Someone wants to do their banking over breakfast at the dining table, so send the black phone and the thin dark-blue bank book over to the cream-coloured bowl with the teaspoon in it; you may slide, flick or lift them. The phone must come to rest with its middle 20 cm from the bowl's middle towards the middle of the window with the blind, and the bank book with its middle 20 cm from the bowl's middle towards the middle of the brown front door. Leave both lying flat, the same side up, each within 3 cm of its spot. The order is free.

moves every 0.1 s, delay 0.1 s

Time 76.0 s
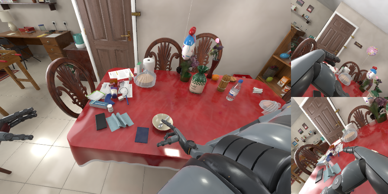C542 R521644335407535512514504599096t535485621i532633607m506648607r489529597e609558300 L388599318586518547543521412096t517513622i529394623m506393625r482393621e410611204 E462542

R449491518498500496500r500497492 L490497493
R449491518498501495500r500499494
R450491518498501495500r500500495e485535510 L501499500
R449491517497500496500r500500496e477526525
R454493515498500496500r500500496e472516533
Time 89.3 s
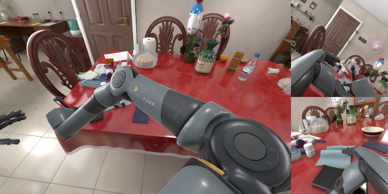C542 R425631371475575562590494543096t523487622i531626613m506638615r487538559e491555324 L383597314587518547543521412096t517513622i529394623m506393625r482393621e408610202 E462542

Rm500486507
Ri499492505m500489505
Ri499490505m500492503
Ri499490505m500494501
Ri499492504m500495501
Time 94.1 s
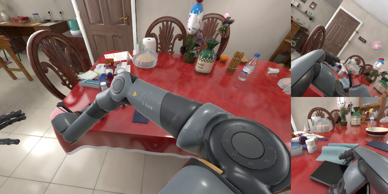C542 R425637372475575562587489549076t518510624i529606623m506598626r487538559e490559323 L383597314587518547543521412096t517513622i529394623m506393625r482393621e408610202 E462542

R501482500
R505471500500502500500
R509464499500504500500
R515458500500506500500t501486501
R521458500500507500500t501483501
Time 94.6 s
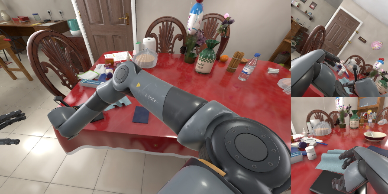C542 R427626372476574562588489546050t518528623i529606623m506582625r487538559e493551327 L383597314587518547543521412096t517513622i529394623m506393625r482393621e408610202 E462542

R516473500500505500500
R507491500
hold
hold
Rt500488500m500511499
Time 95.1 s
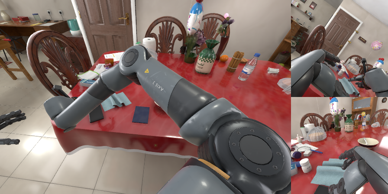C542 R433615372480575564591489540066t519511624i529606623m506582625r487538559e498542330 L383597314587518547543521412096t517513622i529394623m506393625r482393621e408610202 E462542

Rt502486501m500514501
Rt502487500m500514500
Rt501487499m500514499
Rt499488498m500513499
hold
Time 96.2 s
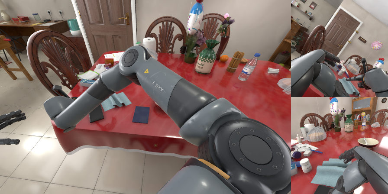C542 R433615372480574564591489540096t519486622i529606623m506607625r487538559e498543330 L383597314587518547543521412096t517513622i529394623m506393625r482393621e408610202 E462542

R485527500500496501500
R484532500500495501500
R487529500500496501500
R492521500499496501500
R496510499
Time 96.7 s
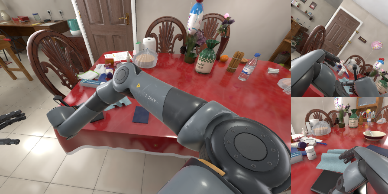C542 R426629372475574562588491546096t519486622i529606623m506607625r487538559e493553326 L383597314586518547543521412096t517513622i529394623m506393625r482393621e408610202 E462542

R499503499500499501500
hold
hold
R500501500
R500503500
R501505500500499499500
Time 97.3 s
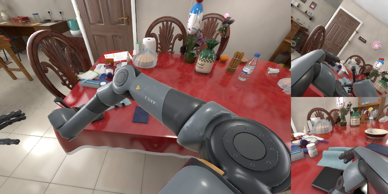C542 R425631372474574561587492548096t519486622i529606623m506607625r487538559e492555326 L383597314587518547543521412096t517513622i529394623m506393625r482393621e408610202 E462542

R501505501
R501505501
R500505500501499500500
R500505500
R500505500
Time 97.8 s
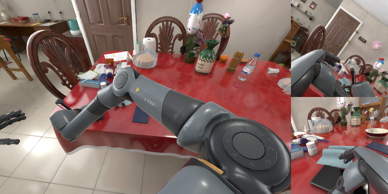C542 R425634372474574561587490549096t519486622i529606623m506607625r487538559e492556325 L383597314587518547543521412096t517513622i529394623m506393625r482393621e408610202 E462542

R501506500
R501506500
R500505500
R500505500
R500505500
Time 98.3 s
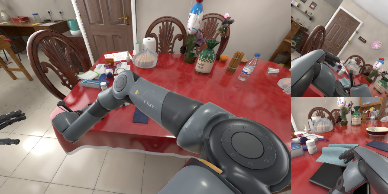C542 R425637372473574562587490549096t519486622i529606623m506607625r487538559e492559325 L383597314587518547543521412096t517513622i529394623m506393625r482393621e408610202 E462542

R500505500
R500505500
R500500500
Rm500499500
Rt500501500
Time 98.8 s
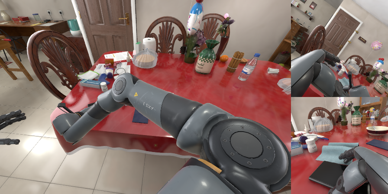C542 R425638372473574562586490549096t519486622i529606623m506608625r487538559e491560324 L383597314586518547543521412096t517513622i529394623m506393625r482393621e408610202 E462542

R501500500
hold
hold
R500499500
hold
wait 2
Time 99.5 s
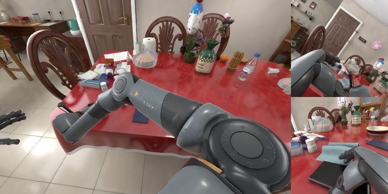C542 R425638372473574562587490549096t519487622i529606623m506607625r487538559e491560324 L383597314587518547543521412096t517513622i529394623m506393625r482393621e408610202 E462542

Rt500493498m500487501
Rt500504502m500485501
Rt498504501m500486501
Rt498513503m500493500
Rt498509501m500486499
Rt499502501m500489501
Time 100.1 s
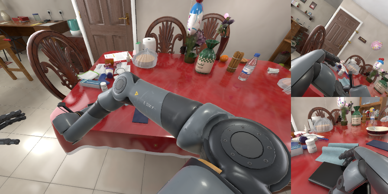C542 R425638372474574562587490549093t518491623i529606623m506594625r487538559e491560324 L383597314587518547543521412096t517513622i529394623m506393625r482393621e408610202 E462542

Rt499495499m500490501
Rt499495499m500493501
Rt499498498
Rt501508500
Rt501513500
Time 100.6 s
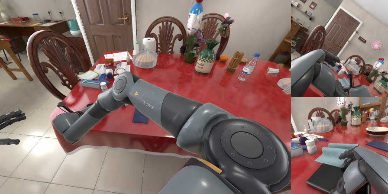C542 R425637372474574562587490549089t517491623i529606623m506587626r487538559e491560324 L383597314586518547543521412096t517513622i529394623m506393625r482393621e408610202 E462542

Rt502518500
Rt502524499
Rt503529497
Rt502529497m500491499
Rt501529497m500485499
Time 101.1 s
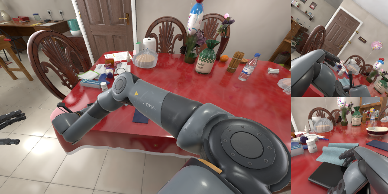C542 R425637372474574562586490549078t519506623i529606623m506594626r487538559e491560324 L383597314587518547543521412096t517513622i529394623m506393625r482393621e408610202 E462542

Rt500524498
Rt498520499 L500500500
Rt497516500
Rt496513501
hold
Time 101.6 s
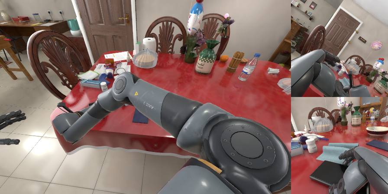C542 R425638372474574562587490549075t518510624i529606623m506598626r487538559e491560324 L383597314587518547543521412096t517513622i529394623m506393625r482393621e408610202 E462542

hold
hold
hold
R499494500500500499500 L500500501
R500484500
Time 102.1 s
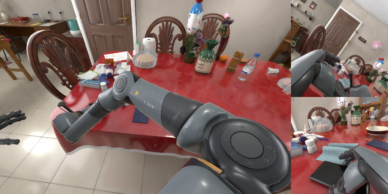C542 R425637372473574562587491549076t518509625i529606623m506597626r487538559e492559325 L383597314587518547543521412096t517513622i529394623m506393625r482393621e408610202 E462542

R504471500500502500500 L500500500
R509462499500504500500
R515456499500507500500
R522454499500508500500e515466510
R533463500500508500500e519460509
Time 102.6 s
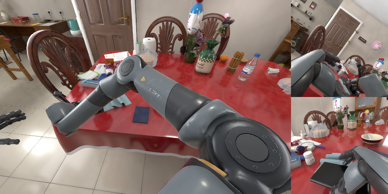C542 R430620372478574563590491543077t515508625i529606623m506597626r487538559e496549329 L383597314587518547543521412096t517513622i529394623m506393625r482393621e408610202 E462542

R544474500500508499500e526465511
R551486499500508499500e532475513
R555494500500507500500
R554498500500507500500
R555500500500507499500 L500500499
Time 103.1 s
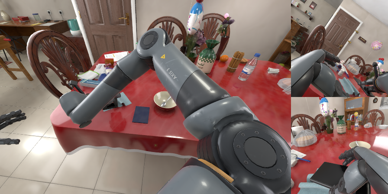C542 R455610372486574565595491531077t515508625i529606623m506597626r487538559e511533335 L384597314587518547543521412096t517513622i529394623m506393625r482393621e408610202 E462542

R554500500500507499500
R555500500501508499500
R554500499501508500500
R554500499500507500500e537491501
R553499500500507500500
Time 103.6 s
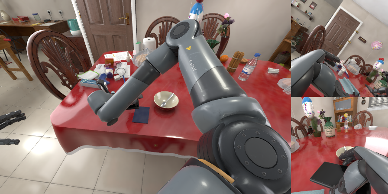C542 R485611372494574567598491519077t515508625i529606623m506597626r487538559e532529340 L383597314587518547543521412096t517513622i529394623m506393625r482393621e408610202 E462542

R554500500500507499500
R554500499500507499500
R553500499500507500500e546503493
R554500499500507500500
R555500500500507499500
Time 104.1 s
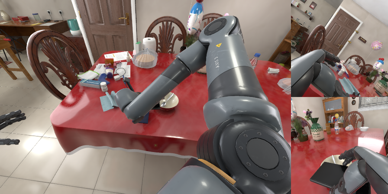C542 R514611372502574567599491507077t515508625i529606623m506597626r487538559e555527338 L383597314587518547543521412096t517513622i529394623m506393625r482393621e408610202 E462542

R554499500500507499500
R553500499500507500500e548511478
R553500499500507500500e551516473 L500500500
R554500499500507500500e547514468
R555500500500507499500
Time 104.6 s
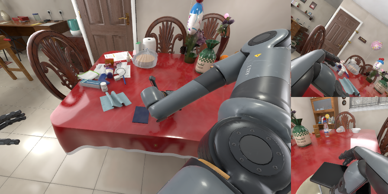C542 R543611371511575566599491494077t515508625i529606623m506597626r487538559e581532327 L383597314587518547543521412096t517513622i529394623m506393625r482393621e408610202 E462542

R554500499501507499500
R552504499501507500500
R549512499500507500500e516496476
R542524500500507499500
R532535500500508499500
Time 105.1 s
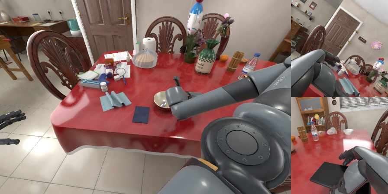C542 R571615371519575564598490482077t515508625i529606623m506597626r487538559e598533310 L383597314587518547543521412096t517513622i529394623m506393625r482393621e408610202 E462542

R519536501500507500500
R512532500500505500500
R506524499
R503518498
R500509499
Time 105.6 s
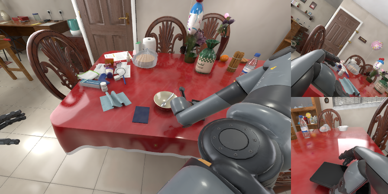C542 R579632371525574562596490473077t515508625i529606623m506597626r487538559e594536317 L383597314586518547543521412096t517513622i529394623m506393625r482393621e408610202 E462542

hold
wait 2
R500499499
hold
R500499499
hold
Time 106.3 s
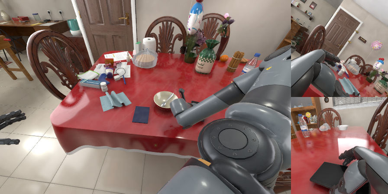C542 R579633371525574562596490473077t515508625i529606623m506597626r487538559e593537318 L383597314587518547543521412096t517513622i529394623m506393625r482393621e408610202 E462542

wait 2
R500501500
R500504499
R500505499
R500505500501501500500
R500505500
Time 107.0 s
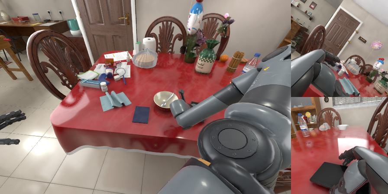C542 R580635371525574562596490473077t515508625i529606623m506597626r487538559e592537319 L383597314587518547543521412096t517513622i529394623m506393625r482393621e408610202 E462542

R500505499
R500504499
R500504500
R500499500
hold
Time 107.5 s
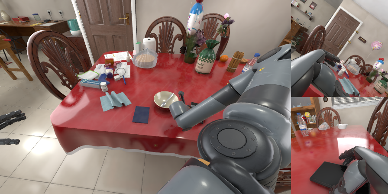C542 R580637371525574563596491472077t516508625i529606623m506596626r487538559e591538321 L384597314587518547543521412096t517513622i529394623m506393625r482393621e408610203 E462542

hold
hold
hold
hold
Rt512492501i501510496m500508500
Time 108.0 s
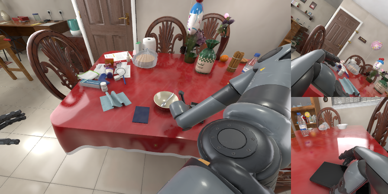C542 R580637371525574563596490472077t515508625i529606623m506596626r487538559e591538320 L383597314587518547543521412096t517513622i529394623m506393625r482393621e408610202 E462542

Rt514490500i501509496m500515498
Rt514491500i501508496
Rt514485496i501508496m500515497
Rt510488496i501508495m500514495
Rt505491497i501509495m500514495
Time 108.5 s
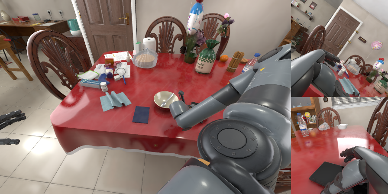C542 R580637371526574563596490472096t533493624i530618618m506614624r487538559e591538320 L383597314587518547543521412096t517513622i529394623m506393625r482393621e408610202 E462542

Rt500495499i501508495m500514494
Ri501509493m500514493
Rm500513493
Ri501505496m500510494
Ri501505496m500507496
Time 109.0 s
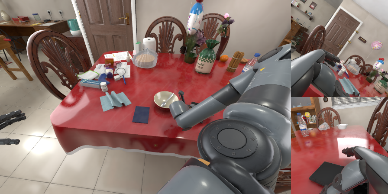C542 R580637371526574563596490472096t536486621i532628611m506636614r487538559e591538320 L383597314587518547543521412096t517513622i529394623m506393625r482393621e408610202 E462542

Ri501505496m500506496
R499498500500499501500i500502498m500505497
R497489500500498501500m500505497
R495478499500496501500t500499500m500504498
R490466499501494502500m500503498
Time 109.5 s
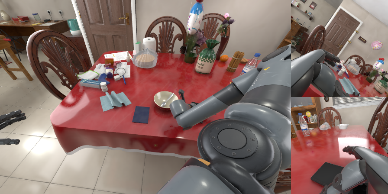C542 R579633371523574563596491475096t535486621i532633607m506646608r487538559e592537319 L383597314587518547543521412096t517513622i529394623m506393625r482393621e408610202 E462542

R483459500501493503500i500499501
R472461503501491504500
R463468505501490504500
R456479507501491504500
R452488509501491504500
